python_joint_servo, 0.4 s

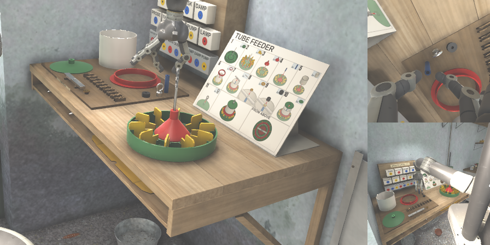R joints -56 72 -60 53 28 97 158, 662 395 948, -4 -2 -100, -100 -6 4, 28, tips 0 -27 176, 30 125 157, 0 24 178, -30 123 159. Torso joints 801. Camera 703 -1223 1433, 2 92 -40, 100 2 10
arm.servo_j([-0.979, 1.265, -1.042, 0.932, 0.481, 1.688, 2.761])
arm.gripper.move(0.028)
arm.move_thumb(0.000, -0.027, 0.176)
arm.move_index(0.030, 0.125, 0.157)
arm.move_middle(0.000, 0.024, 0.178)
arm.move_ring(-0.030, 0.123, 0.159)
torso.move(0.801)

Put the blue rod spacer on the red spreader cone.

arm.servo_j([-0.977, 1.264, -1.038, 0.933, 0.492, 1.681, 2.762])
arm.move_index(0.030, 0.125, 0.158)
arm.move_ring(-0.030, 0.126, 0.156)
